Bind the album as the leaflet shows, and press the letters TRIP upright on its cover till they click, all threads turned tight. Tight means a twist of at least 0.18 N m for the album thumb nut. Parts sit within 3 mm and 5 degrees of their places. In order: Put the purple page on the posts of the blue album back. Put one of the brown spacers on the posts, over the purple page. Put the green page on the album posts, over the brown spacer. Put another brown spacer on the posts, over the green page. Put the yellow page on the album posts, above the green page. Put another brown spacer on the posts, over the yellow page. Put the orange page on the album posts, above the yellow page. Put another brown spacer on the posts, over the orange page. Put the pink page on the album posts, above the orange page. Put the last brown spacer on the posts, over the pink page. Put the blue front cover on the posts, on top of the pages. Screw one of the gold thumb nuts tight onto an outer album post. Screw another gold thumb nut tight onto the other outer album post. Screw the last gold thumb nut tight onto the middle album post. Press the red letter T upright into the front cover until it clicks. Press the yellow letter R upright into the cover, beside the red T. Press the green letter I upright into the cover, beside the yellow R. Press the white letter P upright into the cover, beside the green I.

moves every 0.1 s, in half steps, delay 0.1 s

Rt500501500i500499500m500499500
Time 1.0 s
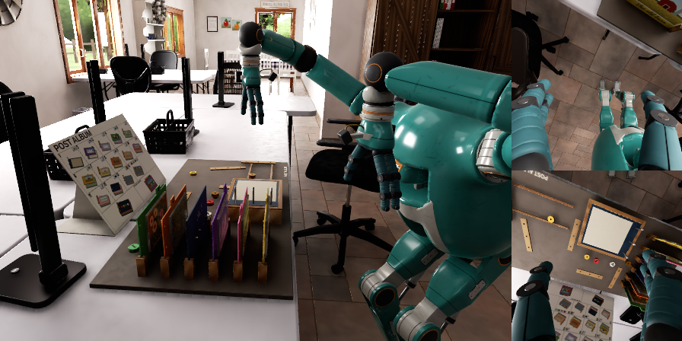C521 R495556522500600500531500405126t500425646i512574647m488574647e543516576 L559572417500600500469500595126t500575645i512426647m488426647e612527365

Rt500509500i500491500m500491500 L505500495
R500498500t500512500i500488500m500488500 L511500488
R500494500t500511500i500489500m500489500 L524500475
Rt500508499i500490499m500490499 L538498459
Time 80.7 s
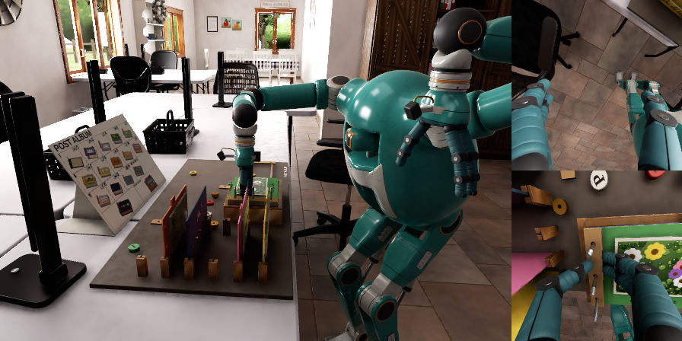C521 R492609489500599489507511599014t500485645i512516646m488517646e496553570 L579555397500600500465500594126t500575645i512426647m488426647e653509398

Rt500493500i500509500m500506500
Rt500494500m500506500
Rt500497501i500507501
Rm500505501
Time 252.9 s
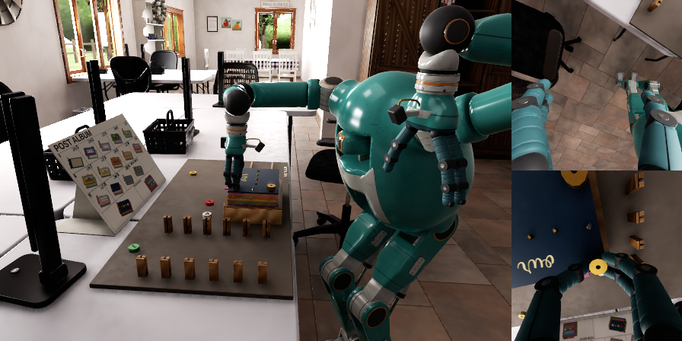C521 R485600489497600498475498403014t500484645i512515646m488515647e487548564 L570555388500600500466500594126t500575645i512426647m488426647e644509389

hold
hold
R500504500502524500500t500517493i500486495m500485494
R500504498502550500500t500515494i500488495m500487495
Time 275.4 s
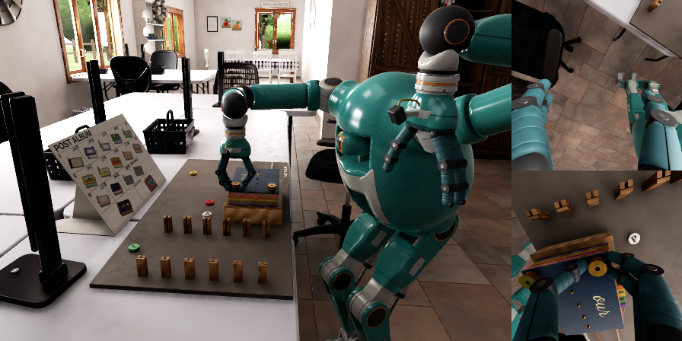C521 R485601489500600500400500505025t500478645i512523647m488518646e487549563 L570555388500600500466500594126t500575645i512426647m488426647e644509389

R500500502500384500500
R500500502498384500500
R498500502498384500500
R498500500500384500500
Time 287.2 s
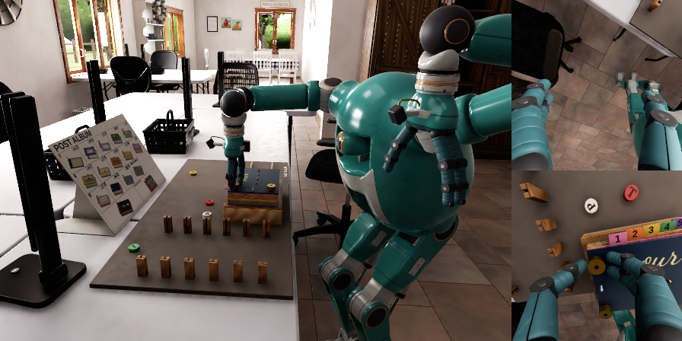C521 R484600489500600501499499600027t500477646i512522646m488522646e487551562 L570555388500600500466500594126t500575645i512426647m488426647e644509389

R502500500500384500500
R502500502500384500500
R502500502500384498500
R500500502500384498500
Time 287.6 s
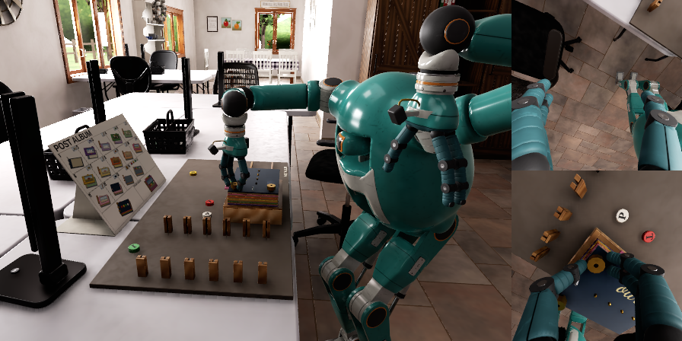C521 R485600489499600501423499564027t500477646i512522646m488522646e487550563 L570555388500600500466500594126t500575645i512426647m488426647e644509389

R500500500500384500500e500492502
R500500502498384500500
R500500502500384498500
R500500502500384498500
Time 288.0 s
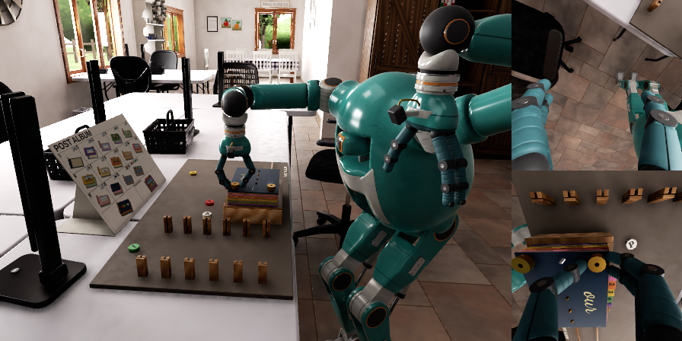C521 R485600490499600501401500484027t500477646i512522646m488522646e487549563 L570555388500600500466500594126t500575645i512426647m488426647e644509389

R500500500500384500500
R500500500498384500500
R500500500500384500500
R500500502500394500500
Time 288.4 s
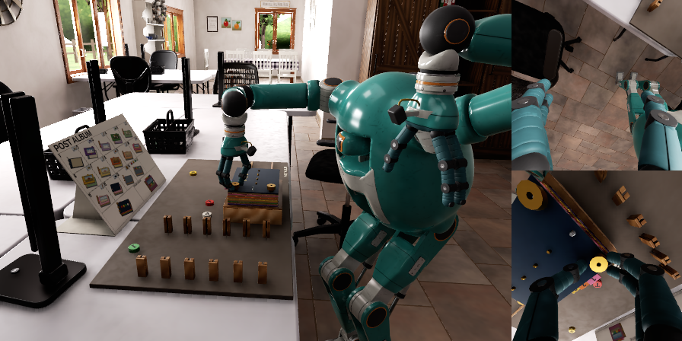C521 R485600490499600501448500414027t500477646i512522646m488522646e487549563 L570555388500600500466500594126t500575645i512426647m488426647e644509389

R500500500500432498500
hold
R500500500500496500500
hold
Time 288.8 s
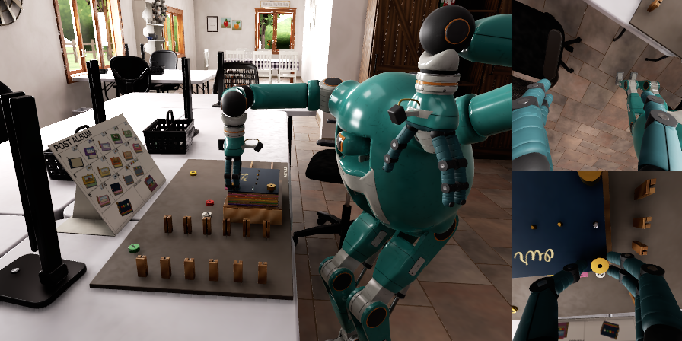C521 R485600490500600501487501401028t500477646i512522646m488522646e487549563 L570555388500600500466500594126t500575645i512426647m488426647e644509389

Rt500505499i500497500m500496500
Rt500506499i500496500m500495500
Rt500506500
Rt500504500i500501500m500498500
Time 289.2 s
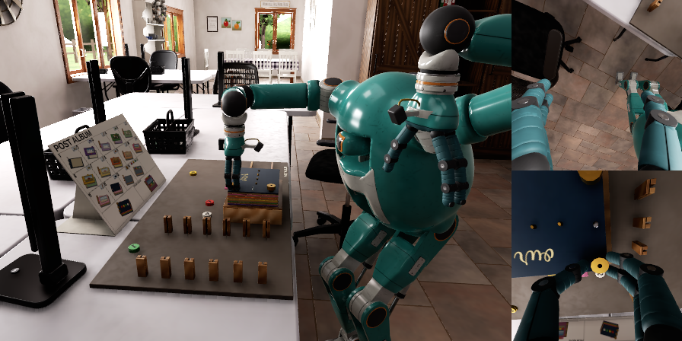C521 R484600490500600501487501401020t500482645i512521647m488519647e487549563 L570555388500600500466500594126t500575645i512426647m488426647e644509389

Rt500504500m500501500
Rt500505500
Rt500505498i500495499m500495498
Rt500512495i500488497m500487496
R500500500500504500500t500517491i500483494m500481493
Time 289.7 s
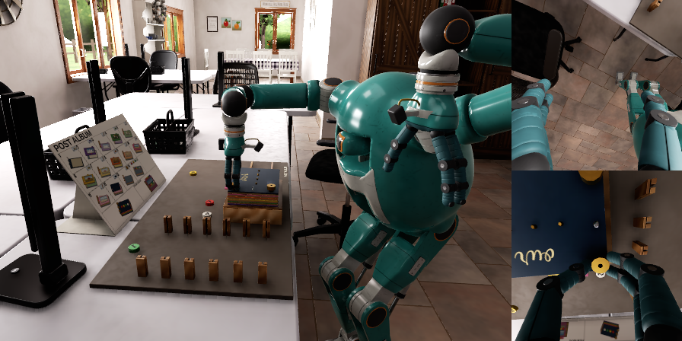C521 R484600490500600501486501401017t500486645i512521646m488519646e487549564 L570555388500600500466500594126t500575645i512426647m488426647e644509389

R500500500500528500500t500520489i500482493m500481492
R500500500500556500500t500521488i500482493m500481492
R500498500500584500500t500521489
R500498500500604502500m500482493
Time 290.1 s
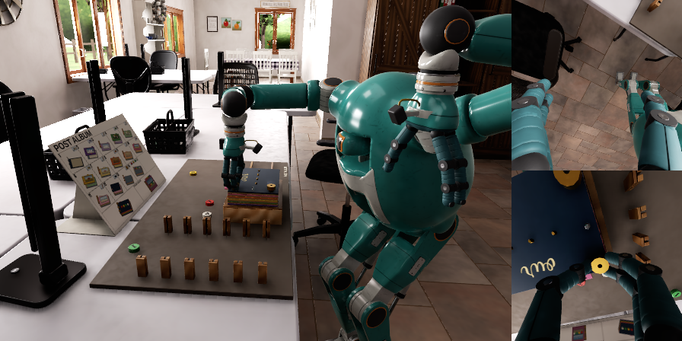C521 R485600490500600501451501413014t500487644i512519646m488517646e487549564 L570555388500600500466500594126t500575645i512426647m488426647e644509389

R500498500502612502500t500524487i500480492m500480491
R498498500500616500500t500527485i500478491m500477490e500494498
R496498499500616500500t500529482i500475489m500475488
R496498501500616500500m500475489
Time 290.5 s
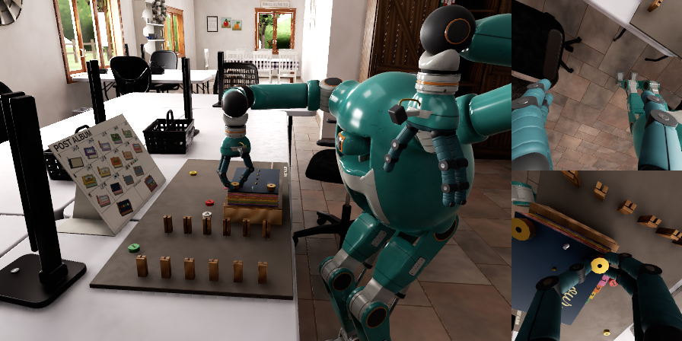C521 R485600489500600501402500479013t500486644i512518646m488516646e487549563 L570555388500600500466500594126t500575645i512426647m488426647e644509389

R496498501502616502500i500476490m500476489
R496498501502618502500
R495498503502616500500
R493498505500616500500
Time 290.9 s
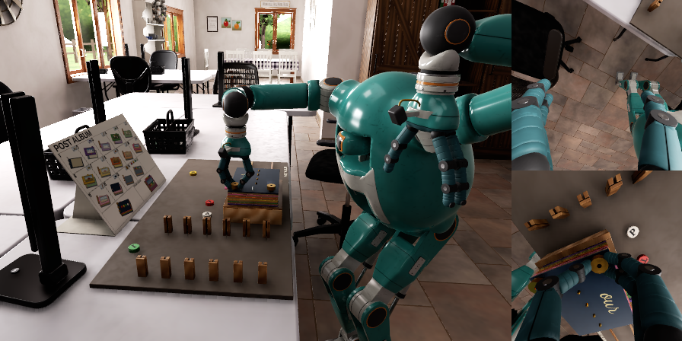C521 R485601489500600501420499559013t500486644i512518646m488515646e487550562 L570556388500600500466500594126t500575645i512426647m488426647e644509389

R495500505500616500500
R495500505502614500500
R494498507502598500500
R496498507502580500500
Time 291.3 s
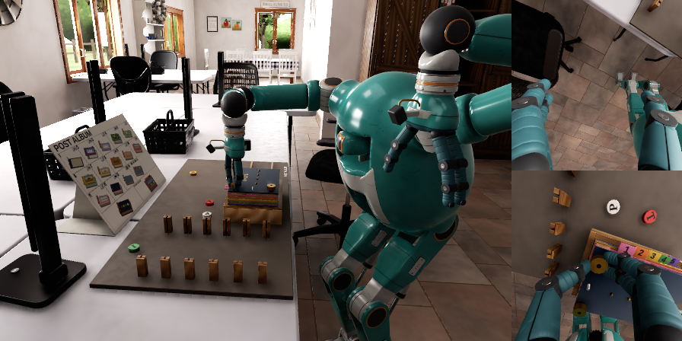C521 R485601488500600500486500599014t500485645i512517645m488515646e487551562 L570556388500600500466500594126t500575645i512426647m488426647e644509389

R496498507502572500500
R496500507502570500500
R498500508502570500500
R498500508502568500500
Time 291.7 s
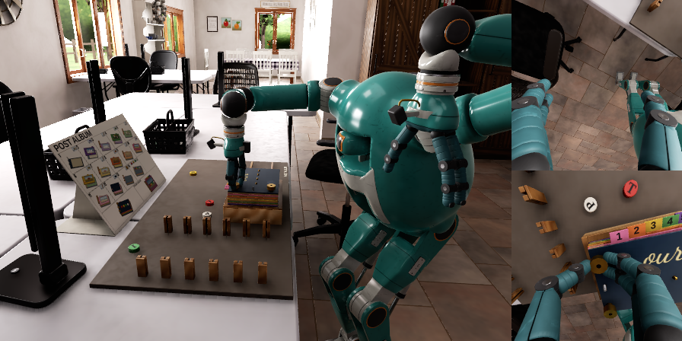C521 R484601488500600500537500593014t500485645i512517645m488515646e487551562 L570556388500600500466500594126t500575645i512426647m488426647e644509389

R498498508502552500500
R498498508502534500500
R500498508502524500500
R500500508502524500500
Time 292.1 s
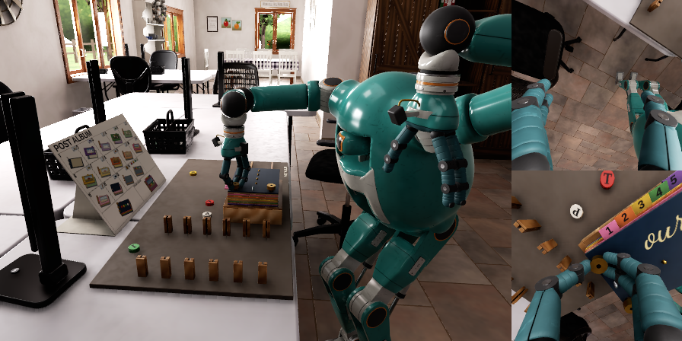C521 R484600488499600500562500578014t500485645i512517645m488515646e487551562 L570556388500600500466500594126t500575645i512426647m488426647e644509389

R500500508502524500500
R500500508502524498500
R500500508502524498500
R500500508500524500500
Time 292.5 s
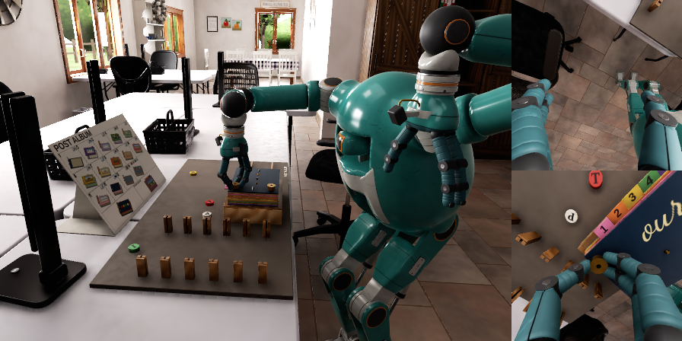C521 R484601488500600501575500566014t500485645i512517645m488515646e487552562 L570556388500600500466500594126t500575645i512426647m488426647e644509389

R500500508500524500500
R500498508502524500500
R500500508502524498500
R500500508502524498500
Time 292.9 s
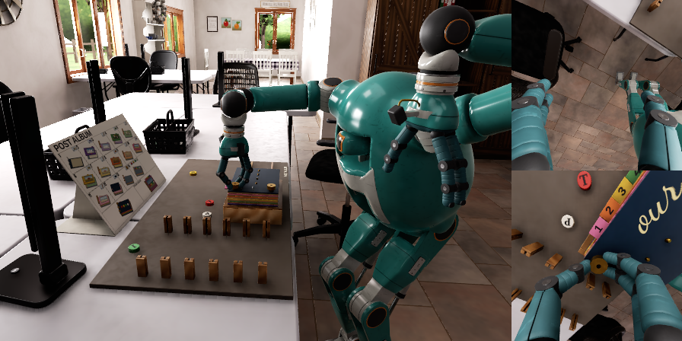C521 R484600489499600500585500553014t500485645i512517645m488515646e487552562 L570556388500600500466500594126t500575645i512426647m488426647e644509389

R500500508502524500500e499492504
R500500508502524500500
R500498508500524498500
R500498508500524498500
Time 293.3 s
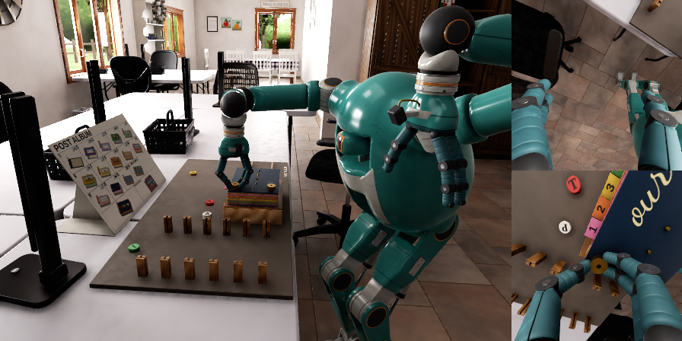C521 R484600489500600500593500538014t500485645i512517645m488515646e487551562 L570556388501600500466500594126t500575645i512426647m488426647e644509389

R500500508502524500500
R503500507502528500500
R502500509502542500500
R500498508502560500500
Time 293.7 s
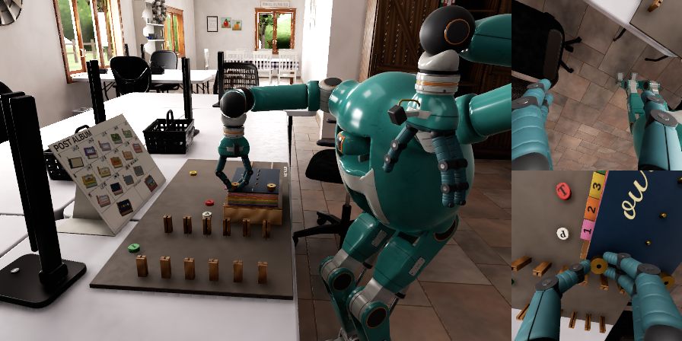C521 R484601489499600500599501516014t500485645i512517645m488515646e487551562 L570556388500600500466500594126t500575645i512426647m488426647e644509389

R500498508502568500500
R500498508500568500500
R501500506500552500500
R501500506500536498500
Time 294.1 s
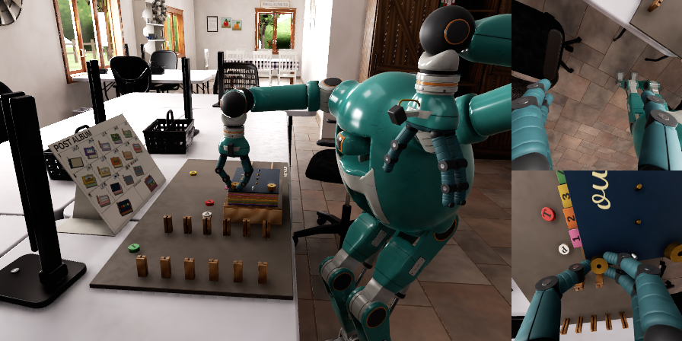C521 R484601489499600500596501472014t500485644i512517646m488516646e487552563 L570556388501600500466500594126t500575645i512426647m488426647e644509389

R501498506502526498500
R501498506502524500500
R503498505500524500500
R503500505500528500500
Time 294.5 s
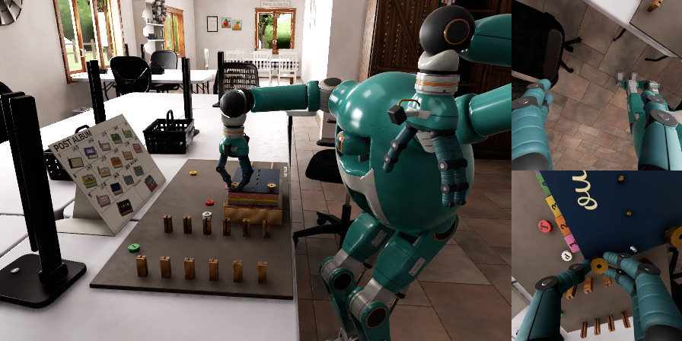C521 R484601489499600500590501455014t500485644i512517646m488516646e487552563 L570556388501600500466500594126t500575645i512426647m488426647e644509389

R500500500500498500500
hold
hold
hold
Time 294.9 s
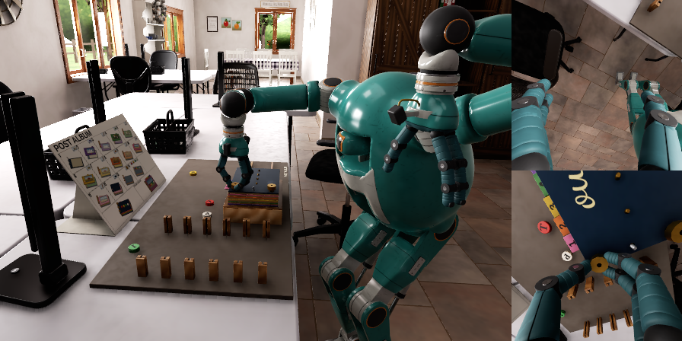C521 R484601489499600500590501456014t500486644i512518646m488515646e487552562 L570555388501600500466500594126t500575645i512426647m488426647e644509389

hold
R501498504500506500500
R501498504500512500500
R501498504502510500500
Rt500530482i500476489m500478490
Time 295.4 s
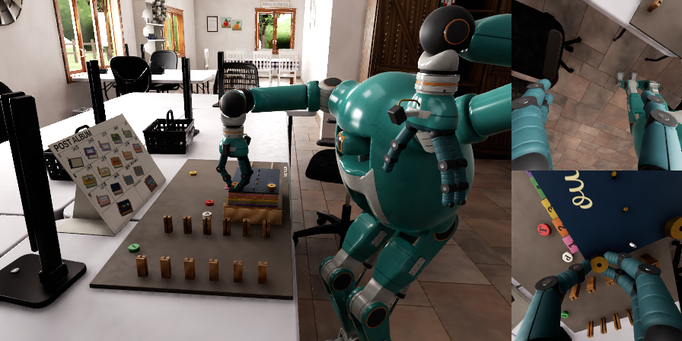C521 R484601489499600500587501451012t500486644i512519646m488513645e487552562 L570556388501600500466500594126t500575645i512426647m488426647e644509389

R503500505i500475488m500481491
hold
R500500502500500500500
hold
R502498502
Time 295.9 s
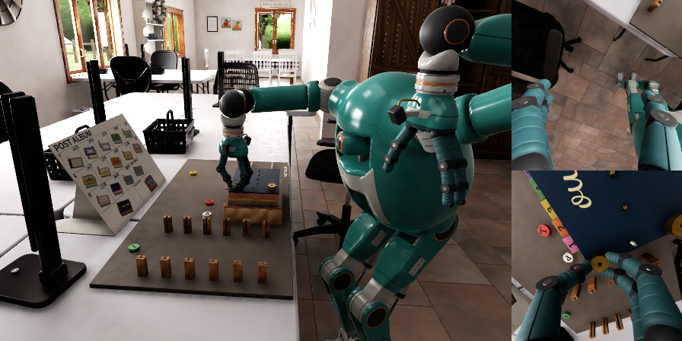C521 R483601489499600500587501450012t500487644i512520646m488512645e487552562 L570556388501600500466500594126t500575645i512426647m488426647e644509389

hold
R500500500500500500500
hold
Ri500473488m500483492
hold
Rt500527484i500474488m500484493
R502498502500498500500t500514494i500487496m500492497
R503498505500496500500t500499500i500500501m500500501
R505498505500478500500t500498500i500501500m500501500
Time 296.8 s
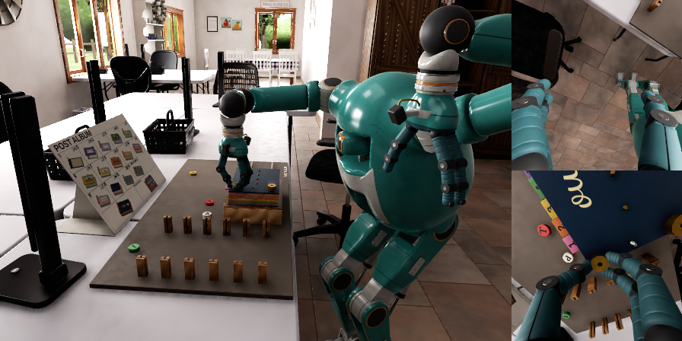C521 R483601489500600500587500451012t500487644i512520646m488513645e487552562 L570556388501600500466500594126t500575645i512426647m488426647e644509389

R505498503502448500500t500498500i500503500m500502500
R503500503502422500500t500498499i500503499m500503499
R505500505500404500500
R505498507500394500500m500503500
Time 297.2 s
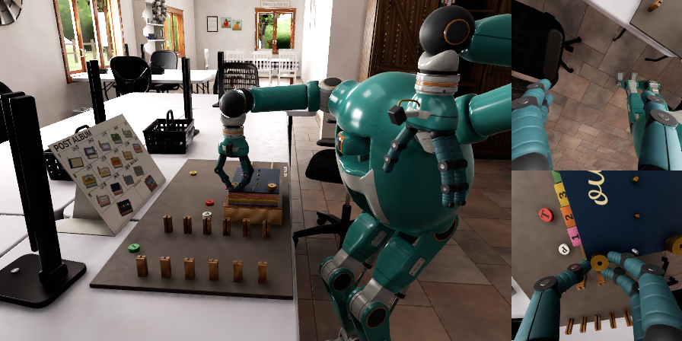C521 R484600488500600500600500491019t500483644i512523646m488516645e487552562 L570556388501600500466500594126t500575645i512426647m488426647e644509389

R501498504500390500500i500498500
R500500500500390500500i500496500m500499499
R502500498500392500500
R502500500500392500500t500502500i500498500
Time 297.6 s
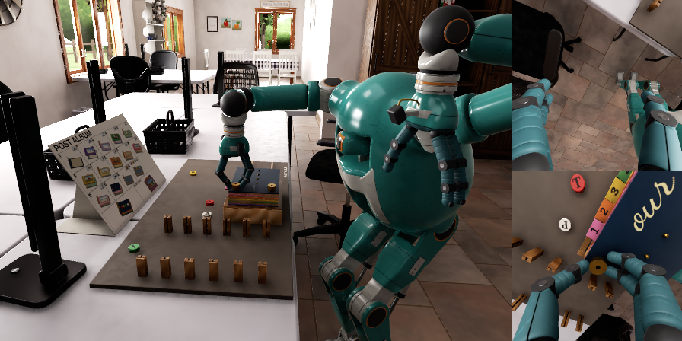C521 R484600489500600500575500566021t500481644i512522646m488518645e487551562 L570555388500600500466500594126t500575645i512426647m488426647e644509389

R502500500500392500500m500498499
R502500498498392500500t500503499
R502500500498394500500t500504499m500498500
R500500502500422500500t500504499
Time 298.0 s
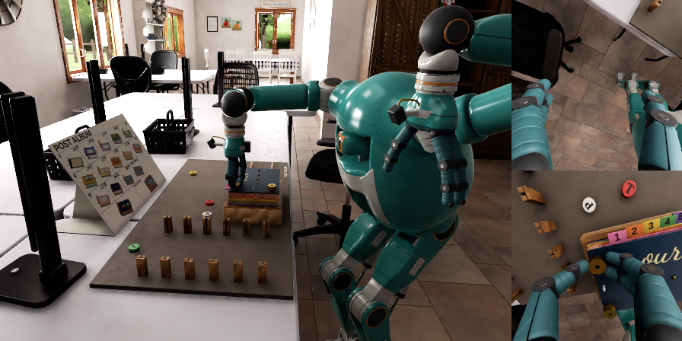C521 R485600489500600500506500600020t500481644i512520646m488517644e487551563 L570555388500600500466500594126t500575645i512426647m488426647e644509389

R500500502500462500500t500504499
Rm500498500
Rt500505498
Rt500502500i500501501m500502502
